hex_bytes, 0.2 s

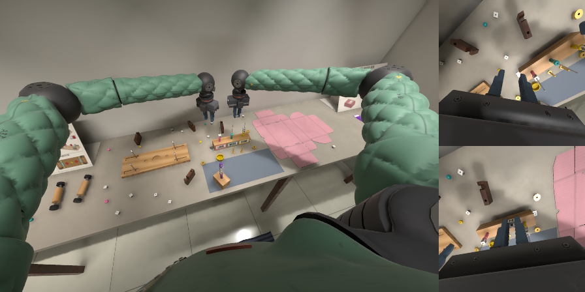R 102 534 695, 0 100 0, 98 0 19, 13. L -57 523 652, 4 100 5, 84 0 -54, 31. Base. Head -17 49. Camera 694, 0 76 65, 100 0 0

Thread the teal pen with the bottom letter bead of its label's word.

6597067008027FD76CEC281775092C800770992B6C800800800800800
